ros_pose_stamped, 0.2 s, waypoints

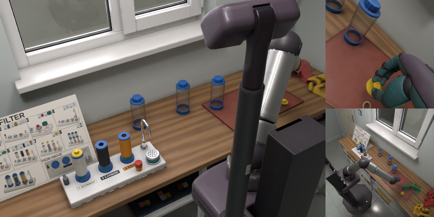R 447 -411 921, 0 0 -100, 99 12 0, 10, tips 15 33 124, 24 56 125, 6 58 125, -10 43 56, -22 42 51. Base. Camera -507 595 1868, 70 -37 -61, -49 -87 -4
pose: {position: {x: 0.4473, y: -0.4112, z: 0.9214}, orientation: {x: 0.664, y: 0.748, z: -0.001, w: 0.001}}
gripper: {position: 0.0097}
thumb: {thumb_x: 0.0149, thumb_y: 0.0325, thumb_z: 0.1235}
index: {index_x: 0.0240, index_y: 0.0563, index_z: 0.1251}
middle: {middle_x: 0.0058, middle_y: 0.0580, middle_z: 0.1248}
ring: {ring_x: -0.0104, ring_y: 0.0427, ring_z: 0.0558}
little: {little_x: -0.0219, little_y: 0.0422, little_z: 0.0508}
base: {forward: 0.0000, left: 0.0000, turn_left: 0.000}

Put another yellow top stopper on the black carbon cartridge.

pose: {position: {x: 0.4941, y: -0.2655, z: 0.9814}, orientation: {x: 0.663, y: 0.748, z: 0.000, w: -0.003}}
gripper: {position: 0.0000}
thumb: {thumb_x: 0.0159, thumb_y: 0.0418, thumb_z: 0.1208}
index: {index_x: 0.0231, index_y: 0.0526, index_z: 0.1238}
middle: {middle_x: 0.0064, middle_y: 0.0552, middle_z: 0.1237}
ring: {ring_x: -0.0105, ring_y: 0.0423, ring_z: 0.0560}
little: {little_x: -0.0215, little_y: 0.0422, little_z: 0.0507}
base: {forward: -0.0002, left: -0.0005, turn_left: 0.000}
